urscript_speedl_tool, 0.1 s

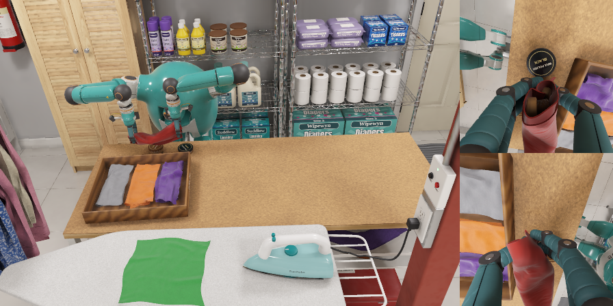R -495 993 1536, 0 100 0, -17 0 99, 2, tips 0 -16 144, 12 -2 146, -12 7 145. L -295 994 1578, 0 100 0, 18 0 -98, 6, tips 0 25 145, 12 3 145, -12 2 146. Base. Camera 1102, -3 58 81, 100 5 0

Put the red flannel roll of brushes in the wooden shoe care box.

speedl(in_tool([0.000, 0.000, 0.000, 0.00, 0.00, 0.00]), a=5) # right
rq_move(255) # right
set_thumb([0.000, 0.000, 0.000]) # right
set_index([0.000, 0.000, 0.000]) # right
set_middle([0.000, 0.000, 0.000]) # right
speedl(in_tool([0.000, 0.000, 0.000, 0.00, 0.00, 0.00]), a=5) # left
rq_move(246) # left
set_thumb([0.000, 0.000, 0.000]) # left
set_index([0.000, 0.000, 0.000]) # left
set_middle([0.000, 0.000, 0.000]) # left
set_base([0.000, -0.024, 0.00])
